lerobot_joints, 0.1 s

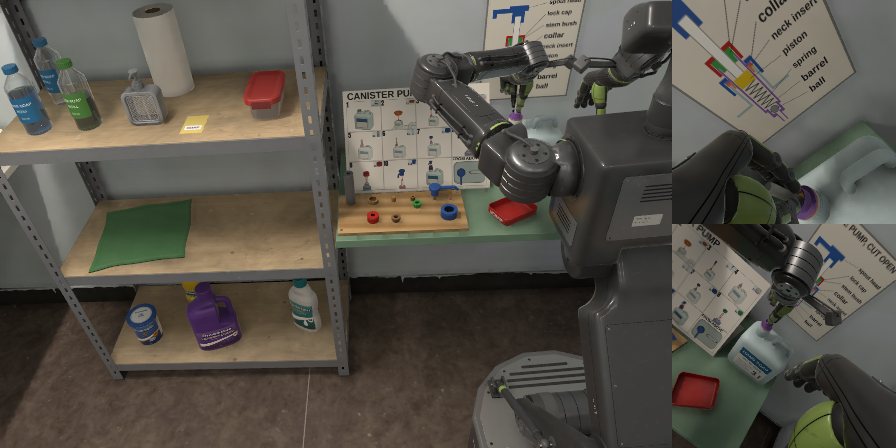R joints 126 15 -79 131 -84 98 -63, 281 2 1078, 0 0 -100, 100 0 0, 96, tips 15 -12 123, 21 106 124, 4 106 125, -13 107 122, -28 104 102. L joints 104 27 -103 97 62 -67 74, 569 63 958, 6 0 -100, -100 8 -6, 3, tips 15 -37 124, 24 -53 125, 6 -56 125, -10 -43 56, -22 -42 51. Torso joints 361. Base. Camera -793 560 1742, 76 3 -65, -4 -100 -9
{"right_j1.pos": 125.8, "right_j2.pos": 14.9, "right_j3.pos": -79.3, "right_j4.pos": 131.1, "right_j5.pos": -84.1, "right_j6.pos": 98.4, "right_j7.pos": -63.4, "right_grip.pos": 100, "right_thumb_x.pos": 15.0, "right_thumb_y.pos": -12.0, "right_thumb_z.pos": 123.1, "right_index_x.pos": 21.1, "right_index_y.pos": 105.6, "right_index_z.pos": 124.2, "right_middle_x.pos": 4.0, "right_middle_y.pos": 106.3, "right_middle_z.pos": 125.3, "right_ring_x.pos": -12.5, "right_ring_y.pos": 106.7, "right_ring_z.pos": 121.6, "right_little_x.pos": -28.1, "right_little_y.pos": 104.4, "right_little_z.pos": 102.2, "left_j1.pos": 103.6, "left_j2.pos": 27.4, "left_j3.pos": -102.9, "left_j4.pos": 97.0, "left_j5.pos": 62.4, "left_j6.pos": -66.6, "left_j7.pos": 73.7, "left_grip.pos": 3, "left_thumb_x.pos": 14.8, "left_thumb_y.pos": -36.6, "left_thumb_z.pos": 124.2, "left_index_x.pos": 24.0, "left_index_y.pos": -52.8, "left_index_z.pos": 125.4, "left_middle_x.pos": 6.4, "left_middle_y.pos": -56.3, "left_middle_z.pos": 125.3, "left_ring_x.pos": -10.4, "left_ring_y.pos": -42.8, "left_ring_z.pos": 56.1, "left_little_x.pos": -21.9, "left_little_y.pos": -41.6, "left_little_z.pos": 50.8, "t1.pos": 361.5, "forward.pos": 0.0, "left.pos": 0.0, "turn_left.pos": 0.0}

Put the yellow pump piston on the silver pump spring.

{"right_j1.pos": 125.8, "right_j2.pos": 14.9, "right_j3.pos": -79.3, "right_j4.pos": 131.1, "right_j5.pos": -84.1, "right_j6.pos": 98.4, "right_j7.pos": -63.4, "right_grip.pos": 100, "right_thumb_x.pos": 14.9, "right_thumb_y.pos": -12.0, "right_thumb_z.pos": 123.1, "right_index_x.pos": 21.1, "right_index_y.pos": 105.6, "right_index_z.pos": 124.3, "right_middle_x.pos": 3.9, "right_middle_y.pos": 106.3, "right_middle_z.pos": 125.3, "right_ring_x.pos": -12.6, "right_ring_y.pos": 106.7, "right_ring_z.pos": 121.6, "right_little_x.pos": -28.2, "right_little_y.pos": 104.3, "right_little_z.pos": 102.2, "left_j1.pos": 103.7, "left_j2.pos": 27.5, "left_j3.pos": -102.8, "left_j4.pos": 97.0, "left_j5.pos": 62.5, "left_j6.pos": -66.7, "left_j7.pos": 73.6, "left_grip.pos": 9, "left_thumb_x.pos": 14.8, "left_thumb_y.pos": -33.6, "left_thumb_z.pos": 124.2, "left_index_x.pos": 24.0, "left_index_y.pos": -56.8, "left_index_z.pos": 125.4, "left_middle_x.pos": 6.5, "left_middle_y.pos": -60.3, "left_middle_z.pos": 125.3, "left_ring_x.pos": -10.6, "left_ring_y.pos": -42.4, "left_ring_z.pos": 56.0, "left_little_x.pos": -21.2, "left_little_y.pos": -40.8, "left_little_z.pos": 51.3, "t1.pos": 361.5, "forward.pos": 0.0, "left.pos": 0.0, "turn_left.pos": 0.0}
